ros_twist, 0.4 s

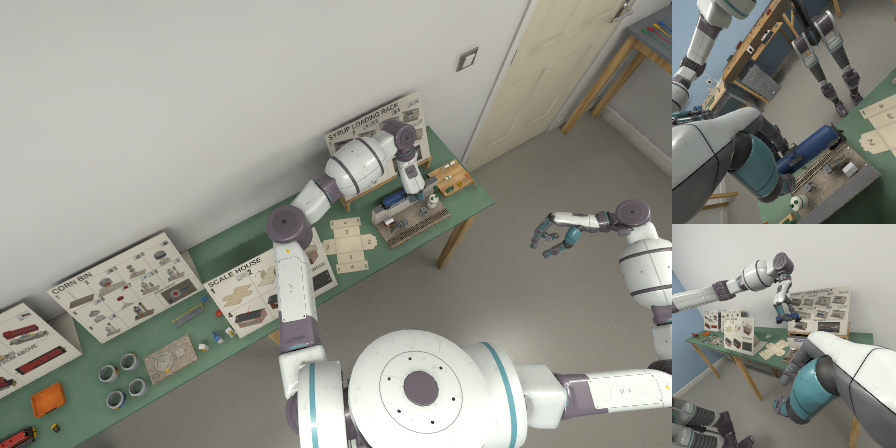R 424 -518 1202, -44 54 -71, 77 64 1, 9, tips 21 37 153, 24 79 155, 9 54 93. L 701 -153 1161, 23 -17 -96, 93 34 17, 26, tips 22 -34 153, 33 -81 154, 9 -80 154. Base. Camera 4 122 2392, 43 0 -90, -8 -100 -4

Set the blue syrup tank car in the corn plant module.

right_twist: {linear: {x: 0.000, y: 0.000, z: 0.000}, angular: {x: 0.00, y: 0.00, z: 0.00}}
right_gripper: {position: 0.009}
right_thumb: {thumb_x: 0.000, thumb_y: 0.000, thumb_z: 0.000}
right_index: {index_x: 0.000, index_y: 0.000, index_z: 0.000}
right_middle: {middle_x: 0.000, middle_y: 0.000, middle_z: 0.000}
left_twist: {linear: {x: -0.046, y: -0.099, z: -0.203}, angular: {x: 0.00, y: 0.00, z: 0.08}}
left_gripper: {position: 0.012}
left_thumb: {thumb_x: 0.000, thumb_y: 0.000, thumb_z: 0.000}
left_index: {index_x: 0.000, index_y: 0.000, index_z: 0.000}
left_middle: {middle_x: 0.000, middle_y: 0.000, middle_z: 0.000}
cmd_vel: {linear: {x: 0.000, y: 0.000}, angular: {z: 0.000}}
